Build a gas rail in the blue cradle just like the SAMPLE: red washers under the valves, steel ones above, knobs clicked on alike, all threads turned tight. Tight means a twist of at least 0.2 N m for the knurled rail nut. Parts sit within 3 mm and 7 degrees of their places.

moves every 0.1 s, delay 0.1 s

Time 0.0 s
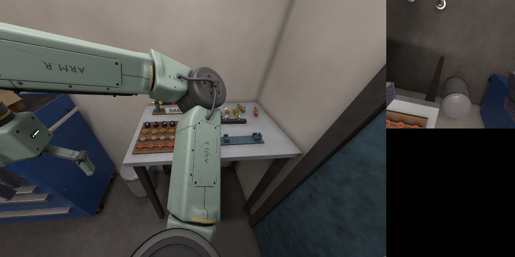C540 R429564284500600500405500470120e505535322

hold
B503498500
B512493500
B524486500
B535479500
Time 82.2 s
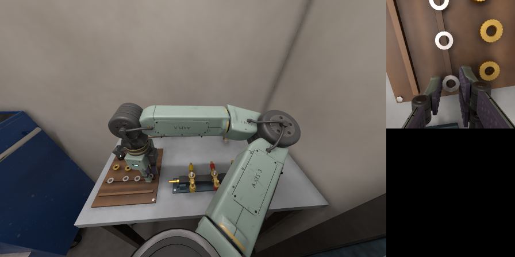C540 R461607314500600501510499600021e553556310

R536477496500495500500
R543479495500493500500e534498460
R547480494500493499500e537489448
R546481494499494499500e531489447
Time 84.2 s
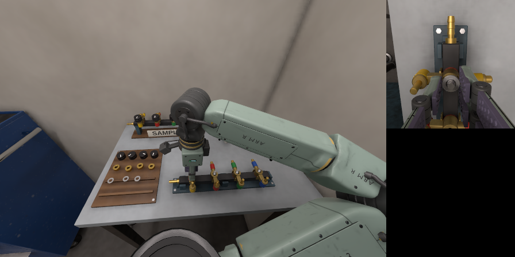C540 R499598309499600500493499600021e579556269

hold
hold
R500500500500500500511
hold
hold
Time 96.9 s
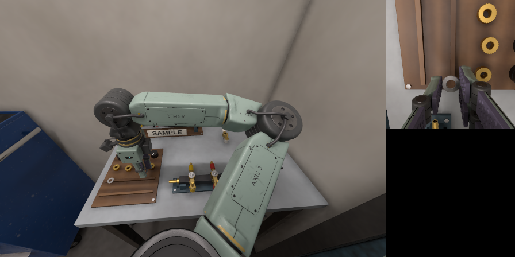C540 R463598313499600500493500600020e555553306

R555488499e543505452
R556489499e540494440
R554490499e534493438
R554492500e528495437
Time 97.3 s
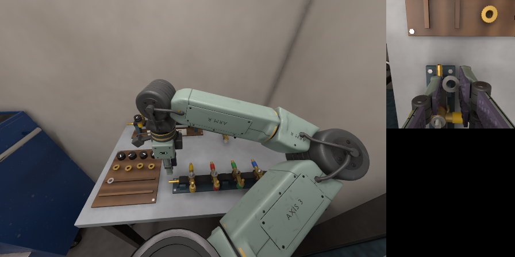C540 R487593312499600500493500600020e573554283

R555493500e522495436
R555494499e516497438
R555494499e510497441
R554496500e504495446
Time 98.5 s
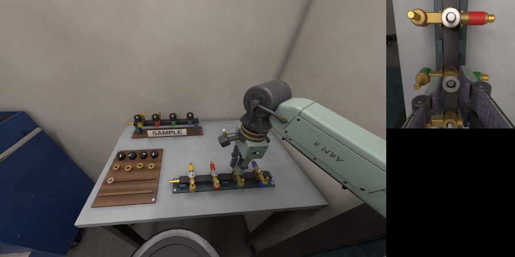C540 R538594312499600500493500600020e581554235

hold
R502502500e502506501
R503505500e504512502
R502509500e504513501
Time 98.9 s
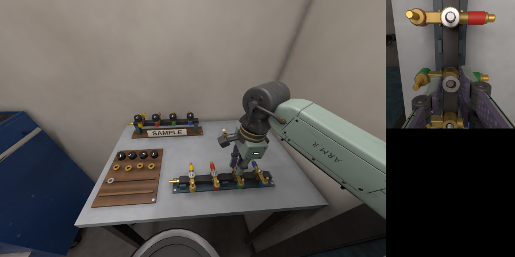C540 R539595312500600500493500600020e582556235

R501510500
R500506500
hold
hold
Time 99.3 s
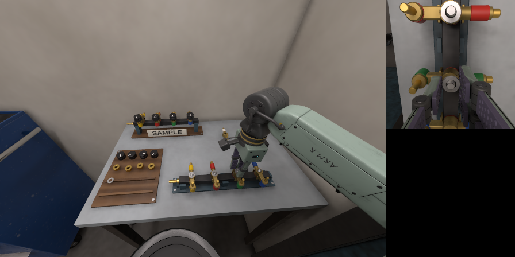C540 R539598312500600500493500600020e582558235

R500500500500500500512
hold
hold
hold
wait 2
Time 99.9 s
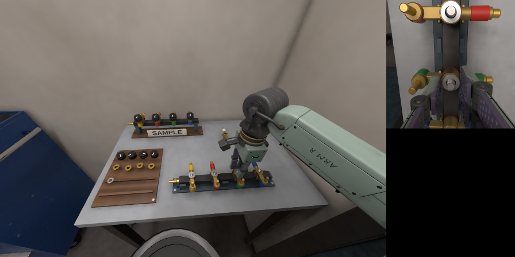C540 R539598312500600500493500600029e582558235

hold
hold
R500498500
R499490500
R497481500e497487501
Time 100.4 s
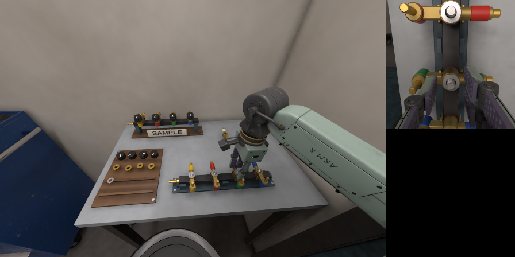C540 R539597312499600500493500600032e582557236

R487479500e492472498
R475483500500500500497e490469504
R459490500e495482520
R448497500e499491533
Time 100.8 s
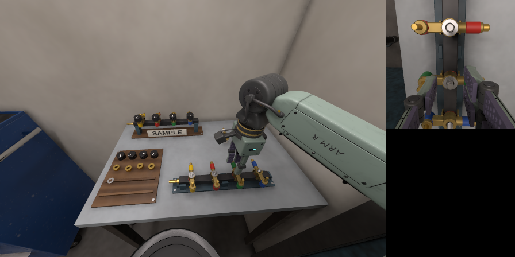C540 R532589312500600500493500600029e579547239

R444501500e499496543
R443502499e495495549
R443504500e492496553
R444505500e488496557
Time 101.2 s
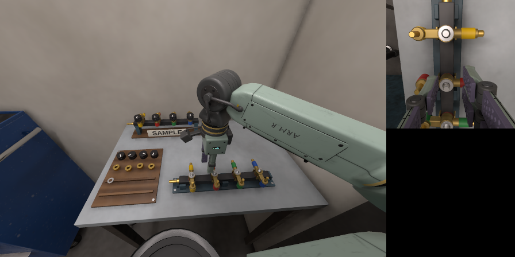C540 R508589312500600500493500600029e576544259

R444507500e482500563
R444509500e477503565
R443510500e470503564
R443509500e463504564
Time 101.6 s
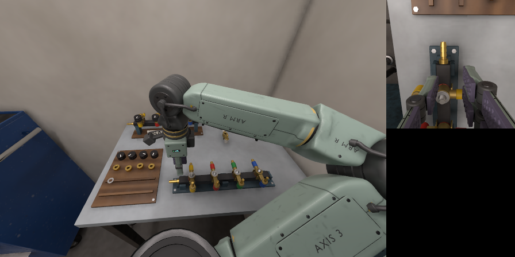C540 R483592312500600500493500600029e566544287

R445509500e458508561
R444510500e453505555
R444510500e448505549
R444509500501500500500e446506544
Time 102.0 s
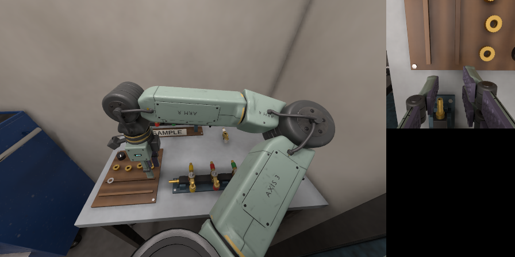C540 R459597311500600500493500600029e546545311

R444509500e443504537
R443509500e441510534
R448509501e446510526
R453510501
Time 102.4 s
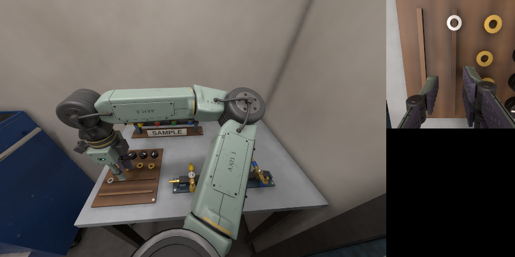C540 R435600311501600500493500600029e521548325

R468513500
R482515500
R494511501
R499504501
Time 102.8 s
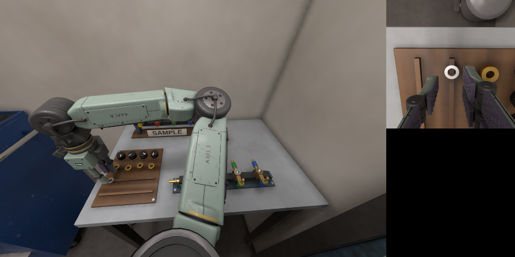C540 R423605311501600500493500600029e511549328

hold
hold
R500507501
R500513501
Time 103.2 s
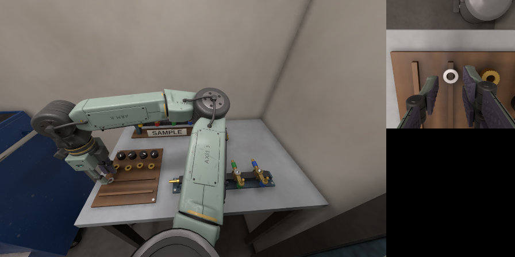C540 R423607311500600500493500600029e512550328

R500514500
R500511500
R500506500
hold
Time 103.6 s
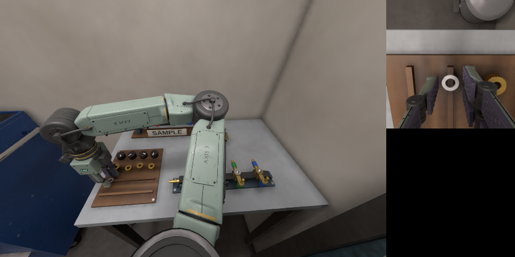C540 R423611311500600500493500600029e512552329

hold
R500500500499500501490
hold
R500500500500500500500
hold
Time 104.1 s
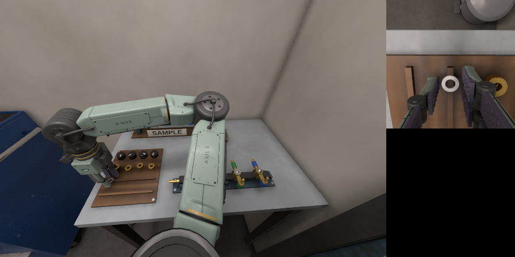C540 R423612311499600500493500600022e512552329

hold
hold
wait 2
R501491500
R504481500
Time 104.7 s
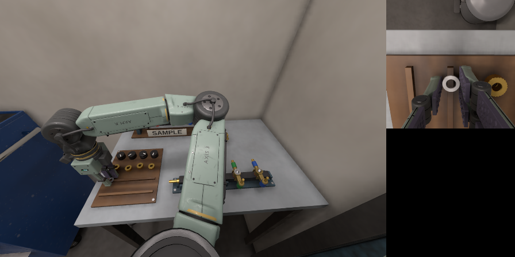C540 R423610311500600500493500600021e512552329

R516478500
R530481501
R543485501
R550488501
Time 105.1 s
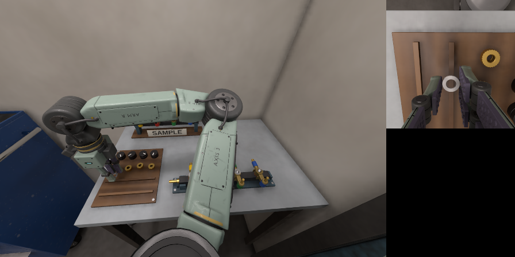C540 R435602311499600500493500600021e524549325

R553490501
R554491501
R555491501
R554491501e549507465
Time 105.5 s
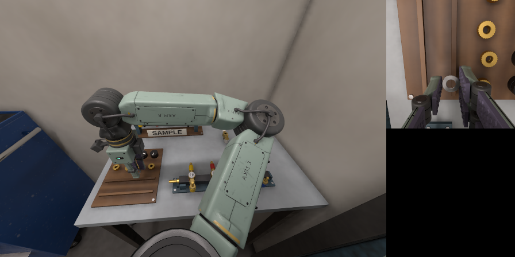C540 R457598312499600500493500600021e547554314

R555490501e549501456
R554490500e545497450
R554491501e542497444
R554492501e536495440
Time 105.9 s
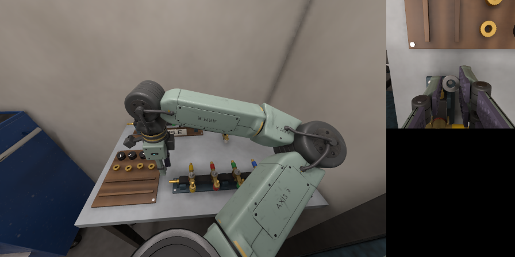C540 R478594312499600500493500600021e563555299

R555492501e531494436
R554493501e525496438
R553494501e518496440
R553495501e512494441
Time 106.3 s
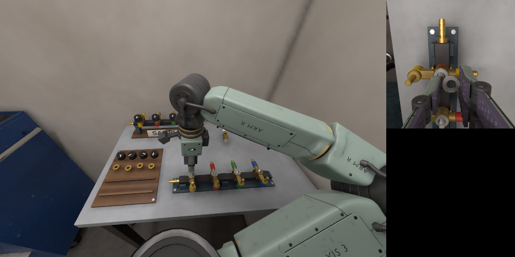C540 R504591313499600500493500600020e579553266

R554495501e508496444
R555496501e503495447
R554498501e501499456
R555499501e498497460
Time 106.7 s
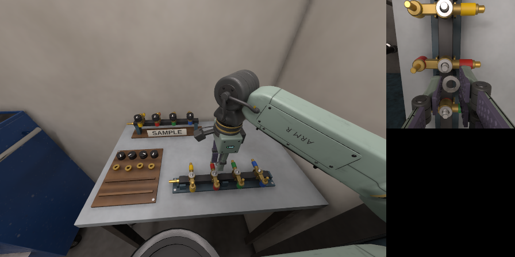C540 R528589313499600500493500600020e581552243

R555500502e499503469
R554500502e506523484
R549502501e510536496
R541504502e509536502
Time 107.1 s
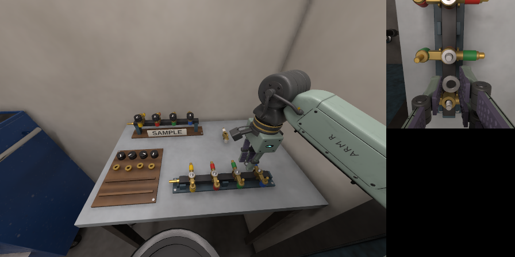C540 R551589313499600500493500600020e582560235

R527510501e506528501
R513514501
R504511501
hold
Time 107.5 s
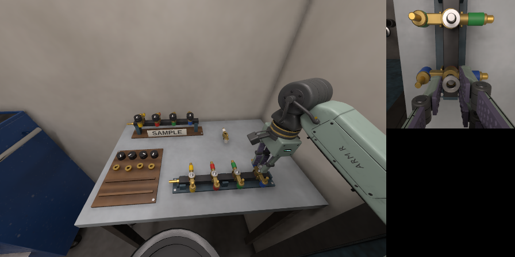C540 R558594313499600500493500600020e584569234

hold
hold
R501503501e501506503
R502507500e502513503
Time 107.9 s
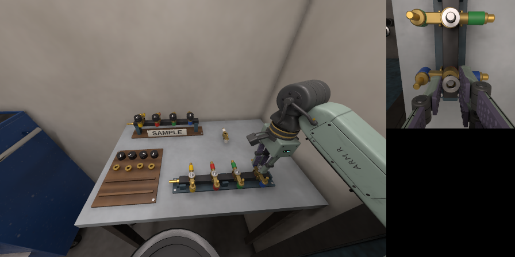C540 R559594313500600500493500600020e584570235

R501510500
R500510500
R500506500
R500502500500500500497
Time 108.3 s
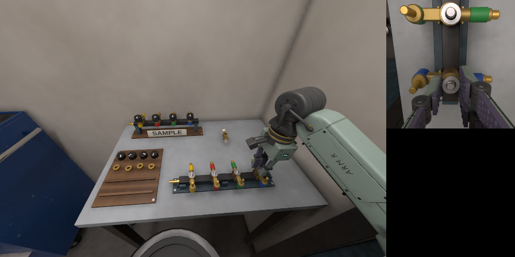C540 R559598313500600500493500600020e585574235

R500500500500500500496
R500500500500500500508
hold
hold
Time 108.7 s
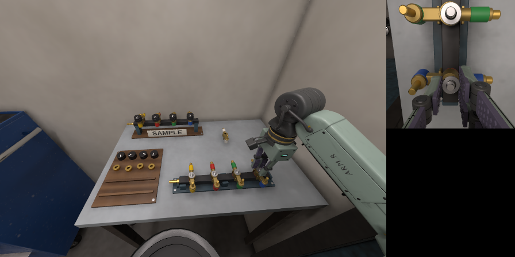C540 R559598313500600500493500600020e585574235

R500500500500500500512
hold
hold
hold
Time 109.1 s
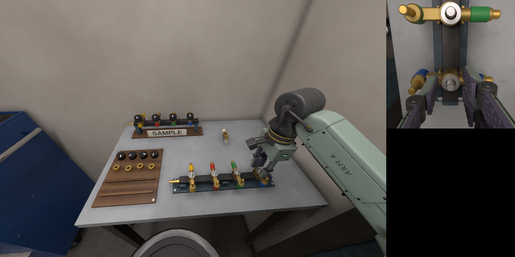C540 R559598313500600500493500600032e585574235

R500494500
R500484500e499488500
R496479501500499500500e496473499
R489481502500497500500e496473499
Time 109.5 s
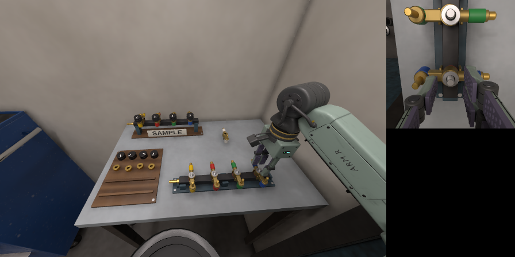C540 R558592313500600500492500600032e584567235

R479487503500494500500e495473501
R467495504500489500500e492465501
R458501505500485500500e492467506
R452503506500482500500e495478517
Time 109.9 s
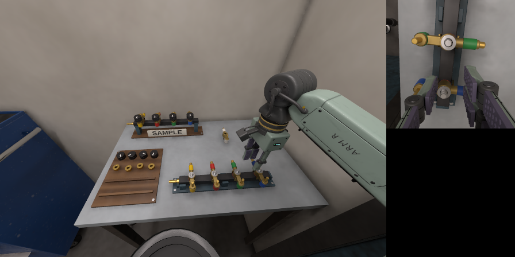C540 R545589315500600500478500598032e581554237

R450504507500481501500
R450503507500481501500
R449503506500480501500
R450503506501481501500
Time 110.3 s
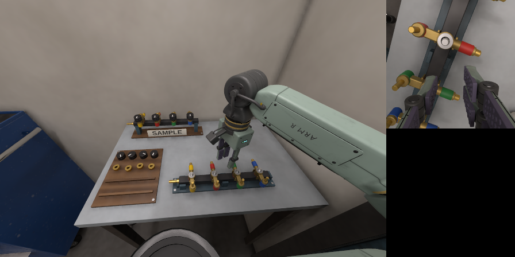C540 R524591318500600499451501587032e580550251

R451503506501481501500e492492539
R450503506500480501500e489493545
R451505506500481500500e487501552
R450507507500481501500e483501552
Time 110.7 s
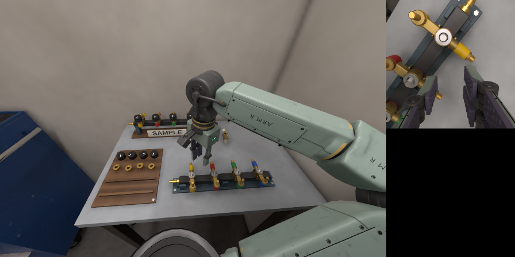C540 R502592320501600500428501570032e575548270

R448509507500480501500
R448510507500480501500
R448512507501480501500
R449513507501481501500
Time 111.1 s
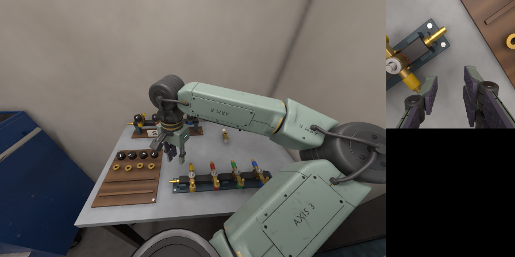C540 R480596323500600500411500545032e564546292

R450513507501482500500
R452513506500482500500
R462515505500485501500
R478517503500492501500
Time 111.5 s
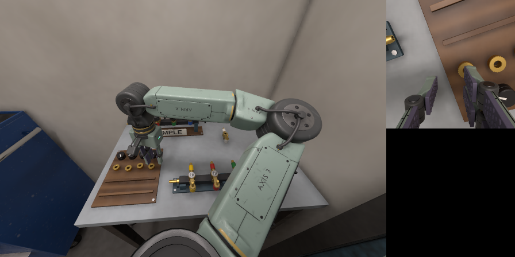C540 R460602326501600500402501521032e549547309

R490514502501497501500
hold
hold
hold
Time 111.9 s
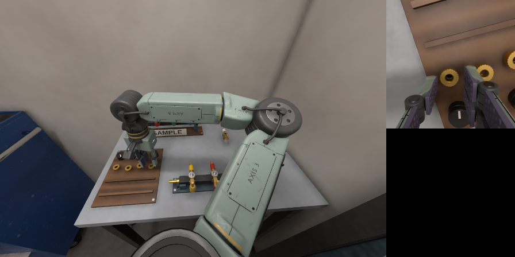C540 R458606326500600500402500519032e547548312

hold
R501507500
R501514500499500500500e501503501
R501516500
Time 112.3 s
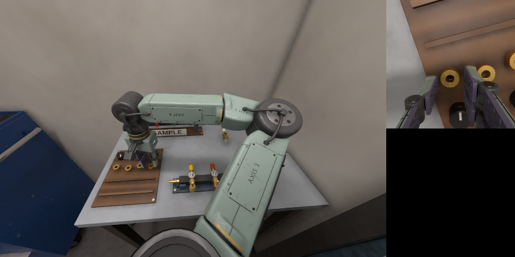C540 R458609326500600500402500519032e547549312

R500513500
R500508499
hold
hold
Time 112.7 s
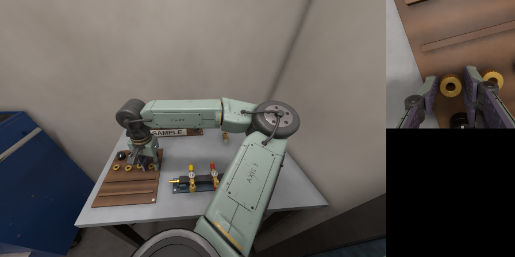C540 R458613326500600499402500519032e547551312

R500500500500500500486
hold
hold
hold
hold
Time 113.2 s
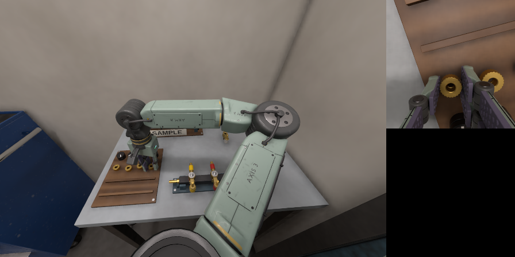C540 R458613326500600500402500519024e547551312

hold
R500500500500500500493
R500500500500500500504
hold
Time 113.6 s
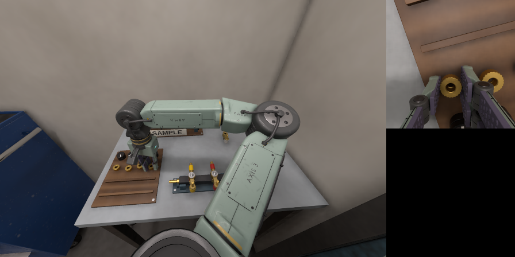C540 R458613326500600500402500519024e547551312

hold
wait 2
R501491500
R503481500
R510476497500495500500
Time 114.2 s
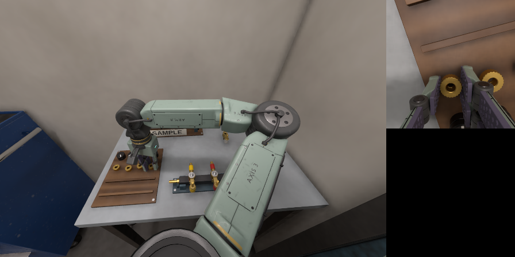C540 R458610326500600500402500519024e548549311

R518478493500489500500
R525482491500485500500
R528486490500483500500
R529488490500482499500
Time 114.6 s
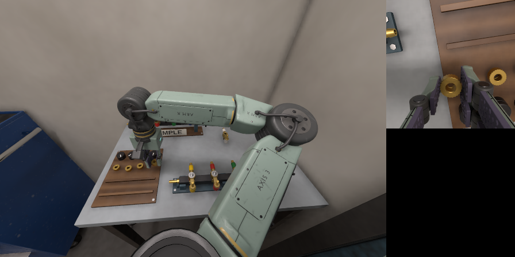C540 R467601323499600500400499502024e557552305

R529489490500482499500
R529488490499482499500e521507478
R529488490499482500500e521497470
R529488490500482500500e520495468
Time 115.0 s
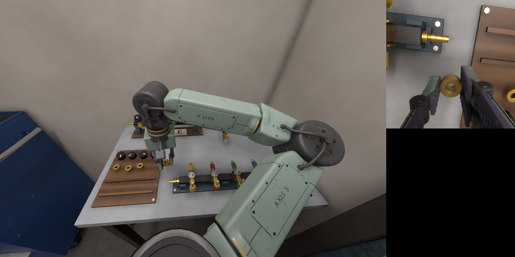C540 R479596319500600500403500475024e566554294

R529488489500482499500e519495467
R530490489500483499500e518497465
R529492490499486499500e516497465
R522498492499490500500e513501473
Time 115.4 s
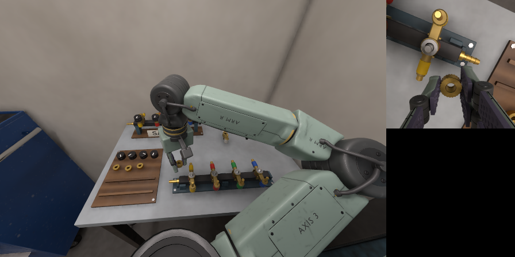C540 R492592314500600500413500451024e574553279

R513505495500494500500
R506506498
hold
R500500500
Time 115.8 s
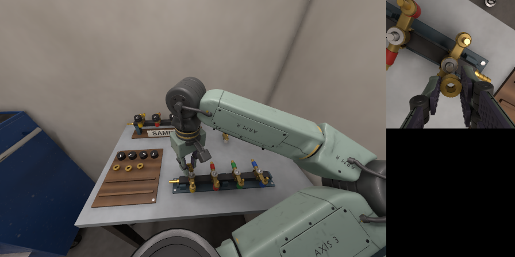C540 R497593312500600500417500445024e576556275

hold
R500500499
R502501497
R505502494
R506504493
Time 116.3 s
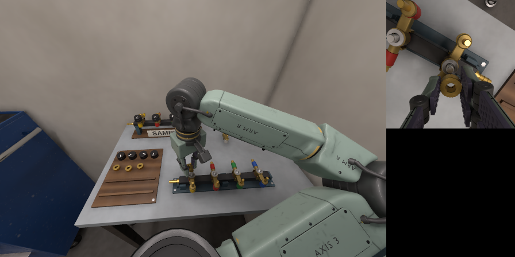C540 R498593311500600500417500445024e577556274

R504505494
R502506497
R501507499499504500500
R500505500499523500500e499486488
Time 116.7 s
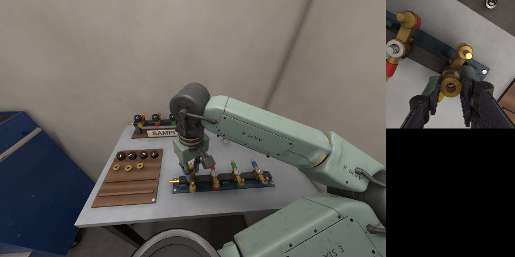C540 R499596309500600500416500445024e578558272

R500503500500544499500e497470478
R500503500500554499500
R500502500500557499500e494472480
R500502500500558500500e497488491
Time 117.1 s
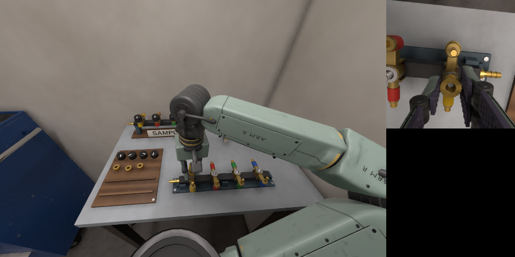C540 R499596309500600500400500505024e576546264

R500502500500557500500e499496496
R500502500499556500500e500499500
R500502501499558500500e500500500
R500502500500558500500e500501500
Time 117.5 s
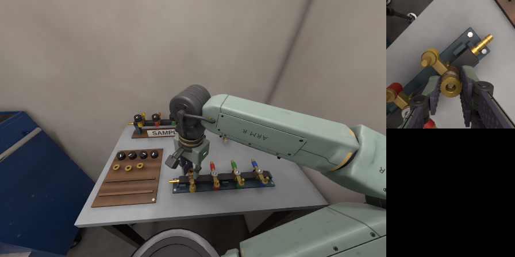C540 R499596309500600500436500577024e576545263

R500502500500558499500e501502501
R500502500499558500500e500501501
R500502500499557500500e501502501
R500502500500557500500e500499499
